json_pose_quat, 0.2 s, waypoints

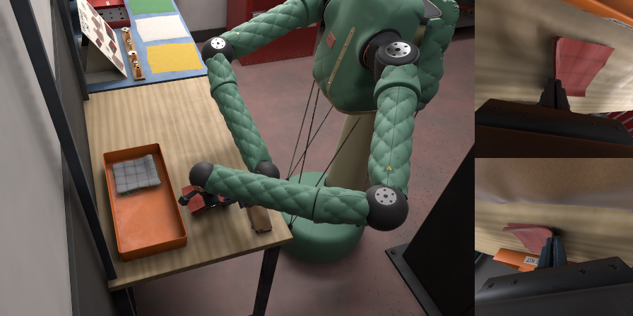R 670 343 883, 47 -30 -83, -4 93 -36, 4. L 728 345 900, -19 -25 -95, 5 -97 24, 2. Base. Camera 966 1176 2011, -25 -65 -72, -95 31 5
{"right": {"position": [0.670, 0.343, 0.883], "rotation": [0.232, -0.062, 0.955, -0.174], "gripper": 0.004}, "left": {"position": [0.728, 0.345, 0.900], "rotation": [0.125, 0.987, 0.013, -0.098], "gripper": 0.002}, "base": [0.000, 0.000, 0.000]}

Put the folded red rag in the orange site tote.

{"right": {"position": [0.670, 0.344, 0.883], "rotation": [0.233, -0.061, 0.955, -0.175], "gripper": 0.000}, "left": {"rotation": [0.121, 0.988, 0.017, -0.093], "gripper": 0.028}}
